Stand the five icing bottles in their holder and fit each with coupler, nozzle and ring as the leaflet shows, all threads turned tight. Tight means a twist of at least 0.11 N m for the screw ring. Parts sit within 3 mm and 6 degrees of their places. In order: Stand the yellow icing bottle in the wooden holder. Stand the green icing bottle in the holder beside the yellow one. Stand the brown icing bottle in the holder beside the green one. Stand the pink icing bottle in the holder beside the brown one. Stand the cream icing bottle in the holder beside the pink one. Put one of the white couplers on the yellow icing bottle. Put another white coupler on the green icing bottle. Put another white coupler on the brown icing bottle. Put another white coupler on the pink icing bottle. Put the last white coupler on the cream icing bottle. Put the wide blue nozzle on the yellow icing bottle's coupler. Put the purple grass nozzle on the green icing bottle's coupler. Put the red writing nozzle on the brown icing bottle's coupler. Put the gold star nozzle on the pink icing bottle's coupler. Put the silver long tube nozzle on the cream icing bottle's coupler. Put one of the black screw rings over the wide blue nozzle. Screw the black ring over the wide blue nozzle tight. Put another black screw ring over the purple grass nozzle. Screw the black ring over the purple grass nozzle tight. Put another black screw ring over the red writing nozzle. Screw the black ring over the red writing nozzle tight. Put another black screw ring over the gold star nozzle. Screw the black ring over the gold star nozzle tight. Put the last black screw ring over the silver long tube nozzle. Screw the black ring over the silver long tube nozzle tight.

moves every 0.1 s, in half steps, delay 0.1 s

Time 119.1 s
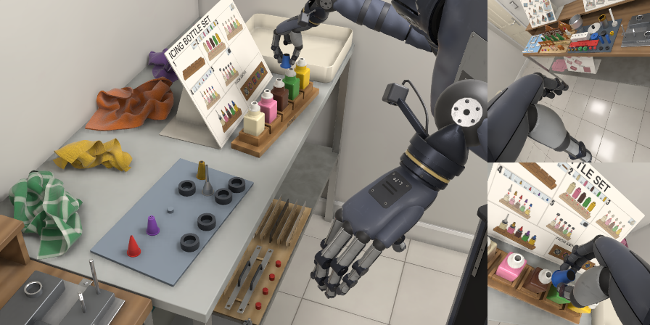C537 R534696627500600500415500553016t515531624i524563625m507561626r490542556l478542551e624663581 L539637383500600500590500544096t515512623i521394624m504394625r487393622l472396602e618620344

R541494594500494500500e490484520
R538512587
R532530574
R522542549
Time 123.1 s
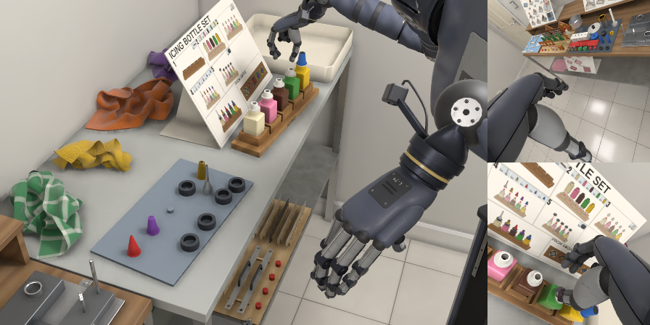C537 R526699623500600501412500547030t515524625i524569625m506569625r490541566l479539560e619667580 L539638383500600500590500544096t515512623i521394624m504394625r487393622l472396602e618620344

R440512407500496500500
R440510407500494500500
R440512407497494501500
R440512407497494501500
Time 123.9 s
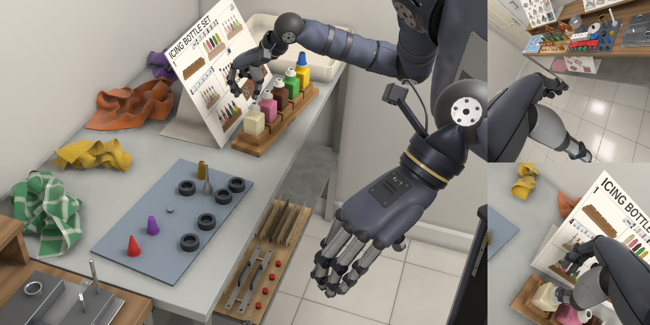C537 R500704582500600501408500540030t515524625i524569625m506569625r490540566l479539560e598678574 L539637383500600500590500544096t515512623i521394624m504394625r487393622l472396602e618620344

R440512407500494500500
R442512408499494502500
R442512408497494501500
R442512408
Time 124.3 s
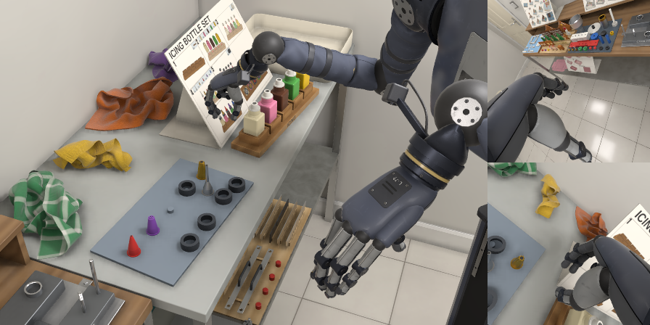C537 R487707562500600501407500536030t515524625i524569625m506569625r490540566l479539560e583683568 L539638383500600500590500544096t515512623i521394624m504394625r487393622l472396602e618620344

R440510407500496500500
R440510407500494500500
R440512407500494500500
R442512408
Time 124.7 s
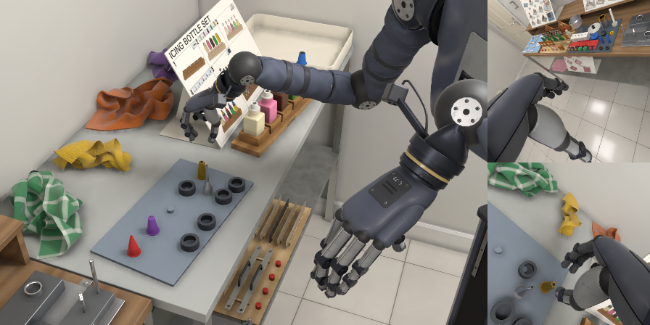C537 R474709542500600500405500533030t515524625i524569625m506569625r490540566l479539560e568686558 L539638383500600500590500544096t515512623i521394624m504394625r487393622l472396602e618620344

R442512408499496502500
R442514408499494502500
R442520408
R443530410500496500500
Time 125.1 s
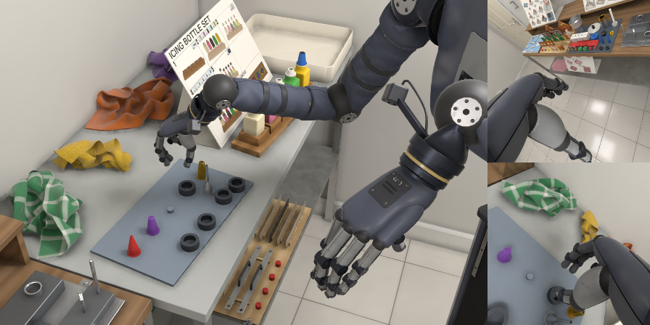C537 R461712522500600500404500529030t515524625i524569625m506569625r490540566l479539560e554686543 L539637383500600500590500544096t515512623i521394624m504394625r487393622l472396602e618620344

R449546419
R459558433499498502500
R475560456499498502500
R488552481
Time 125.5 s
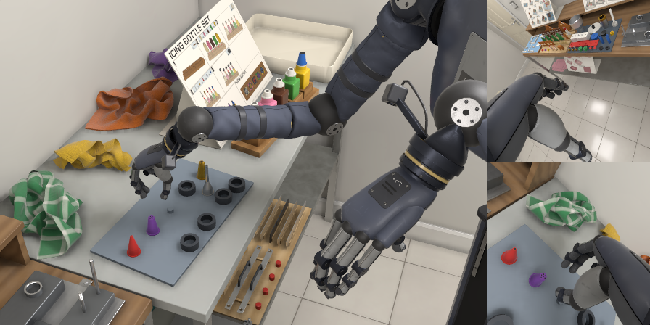C537 R451722505500600501404500527030t515524625i524569625m506569625r490540566l479539560e547684531 L539638382500600500590500544096t515512623i521394624m504394625r487393622l472396602e618620344

R498532496
hold
R502502501
hold
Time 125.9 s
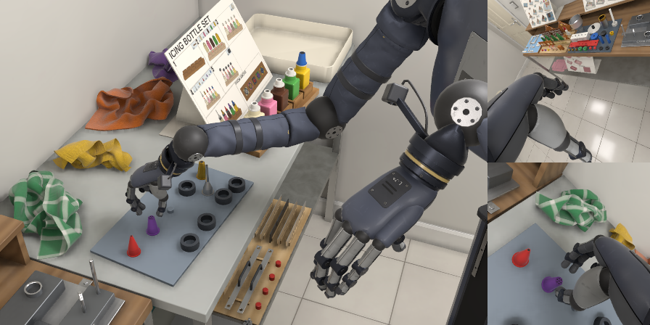C537 R450728504500600501404500527030t515524625i524569625m506569625r490540566l479539560e547684530 L539637383500600500590500544096t515512623i521394624m504394625r487393622l472396602e618620344

R500504500
R502522501
R502540501
R502546501
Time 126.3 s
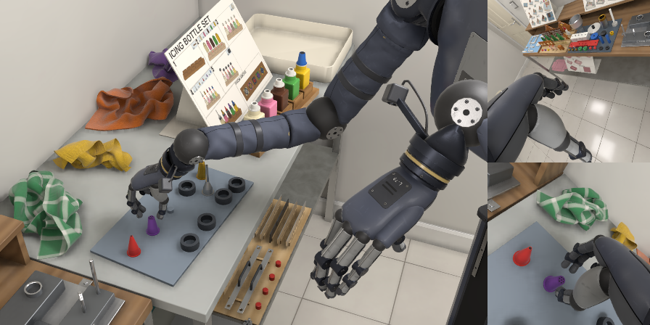C537 R450733504500600500404500527030t515524625i524569625m506569625r490540566l479539560e548684530 L539638383500600500590500544096t515512623i521394624m504394625r487393622l472396602e618620344

R500540500
R500528500
R500516500
R500508500
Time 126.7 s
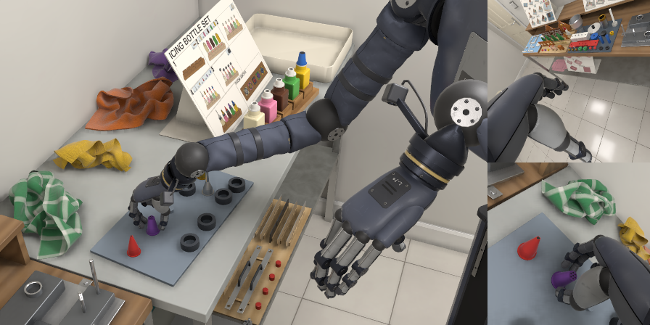C537 R450739504500600500404500527030t515524625i524569625m506569625r490540566l479539560e548684529 L539638383500600500590500544096t515512623i521394624m504394625r487393622l472396602e618620344

hold
hold
Rt500505500i500496500m501496500
Rt500506500
Ri500495500m500496500
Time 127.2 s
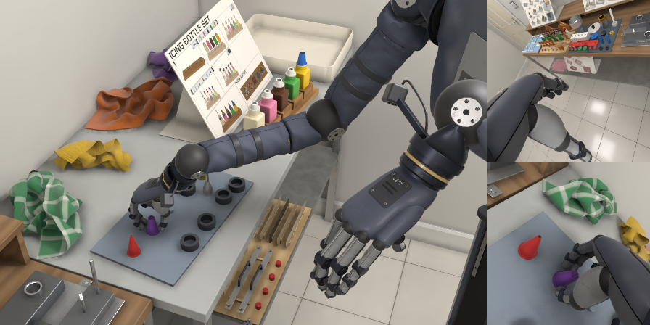C537 R450740504500600500404500527024t515527625i524566625m507566625r490540566l479539560e548684529 L539638383500600500590500544096t515512623i521394624m504394625r487393622l472396602e618620344

Rt500505500i500495500m500495500
Rt500504500i500495500
Rt500502500i500495500m500495500
Rt500503499i499499500m500499500
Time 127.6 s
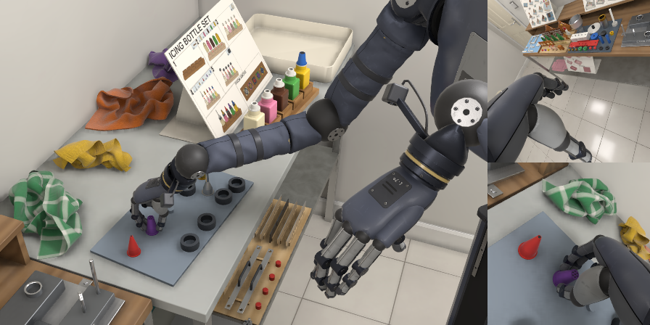C537 R450740504500600500404500527018t515530625i524562626m507563626r490540566l479539560e548684529 L539638383500600500590500544096t515512623i521394624m504394625r487393622l472396602e618620344

Rt501508498i499498499m500498499r500500499l500500498
Rt501513496i499497498m500497498r500500497
Rt501513496i499495498m499496498l501500497
Ri499493498m499494497r500500497
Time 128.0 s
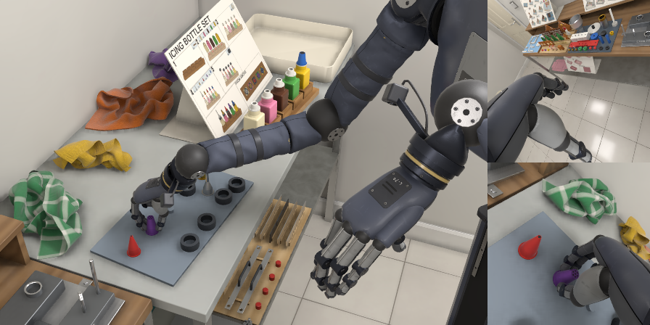C537 R450740504500600500404500527016t515532624i524563625m506563625r490540564l479539558e548684529 L539638383500600500590500544096t515512623i521394624m504394625r487393622l472396602e618620344

Rr500500497l501501497
Rm500494498
Rr500500497l500500498
Rr500501497l500500498
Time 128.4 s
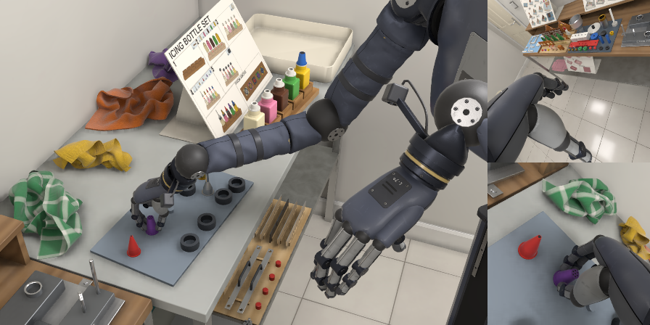C537 R450740504500600500404500527016t515532624i524562625m506562625r490540561l479540555e548684529 L539638383500600500590500544096t515512623i521394624m504394625r487393622l472396602e618620344

R502496501
R502478504r500501497l500501498
R507458511
R519440530e515506540
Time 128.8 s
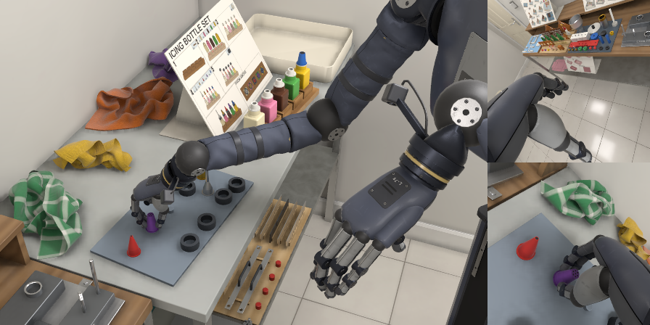C537 R450735505500600500404500527016t515532624i524562625m506562625r490541557l478540552e549685530 L539638382500600500590500544096t515512623i521394624m504394625r487393622l472396602e618620344

R532434551500502500500r500501499l500501499
R544442570
R551454581498504499500
R555464586498504499500
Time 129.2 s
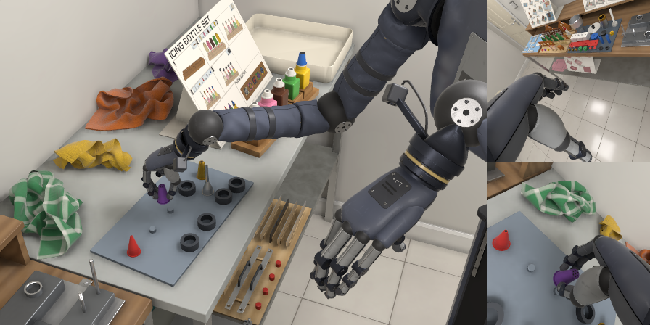C537 R459723519500600500404500529016t515532624i524562625m506562625r490542557l478541552e557687543 L539637383500600500590500544096t515512623i521394624m504394625r487393622l472396602e618620344

R555472586500504500500
R557478587501506498500
R556480589501506498500
R556480589500504500500
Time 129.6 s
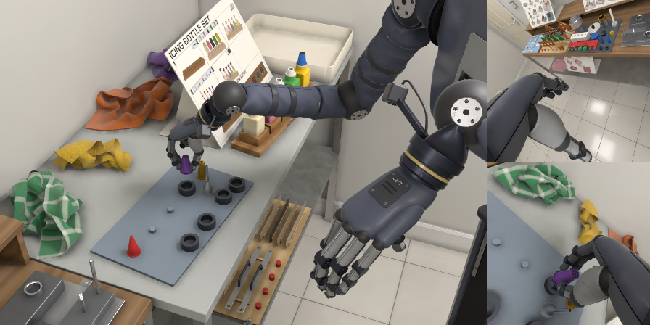C537 R472717538500600500405500533016t515532624i524562625m506562625r490542556l478541552e569687557 L539638383500600500590500544096t515512623i521394624m504394625r487393622l472396602e618620344

R556480589500504500500
R556480589501506498500e561478557
R557480587501506498500
R557480587500506500500
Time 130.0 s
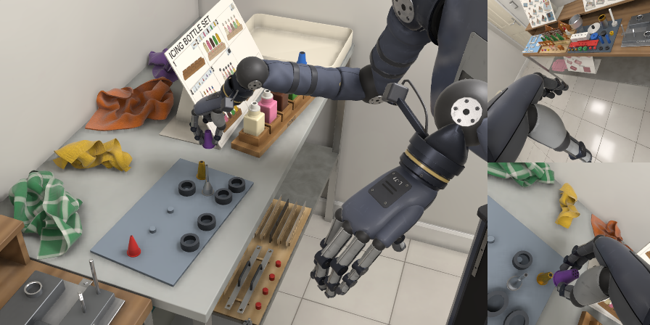C537 R484713557500600500407500536016t515532624i524562625m506562625r490542556l478541552e583682569 L539637383500600500590500544096t515512623i521394624m504394625r487393622l472396602e619620344

R557480587500506500500
R556480589500506500500
R557480590501506498500
R558480588
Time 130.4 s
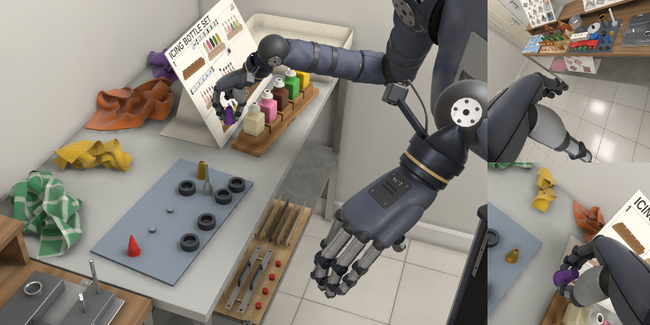C537 R497708576500600500408500540016t515532624i524562625m506562625r490542556l478541552e597677576 L539638383500600500590500544096t515512623i521394624m504394625r487393622l472396602e619620344

R557478587500504500500t500511497r499501499
R556480589500506500500
R556480589500506500500
R557480587500506500500
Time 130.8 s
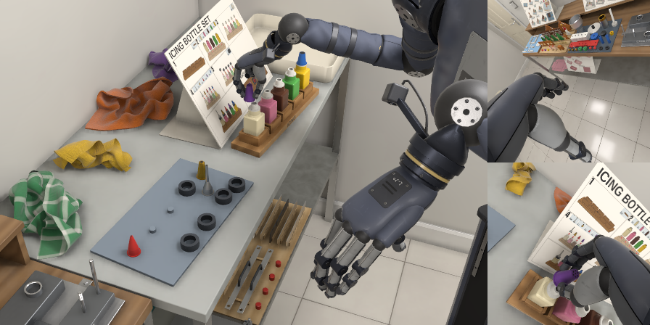C537 R509704595500600500410500543016t515532624i524562625m506562625r489543556l478541551e610671580 L539638383500600500590500544096t515512623i521394624m504394625r487393622l472396602e619620344

R557480587501506498500
R556480589501504498500
R556480589500504500500
R558484588500504500500
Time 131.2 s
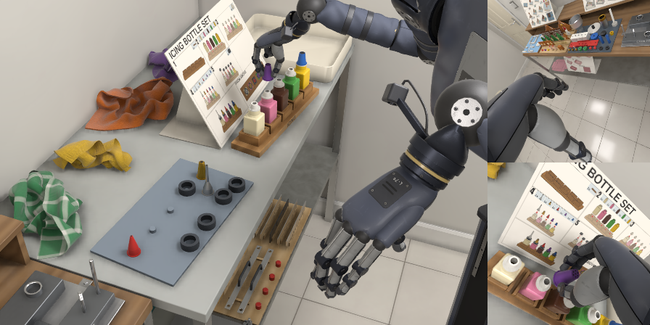C537 R521699614500600500412500547016t515532624i524562625m506562625r489543556l478541551e619664582 L539638383500600500590500544096t515512623i521394624m504394625r487393622l472396602e619620344

R557488590500504500500e523486500
R555502586500504500500e510504492
R550516578501504498500
R535530554
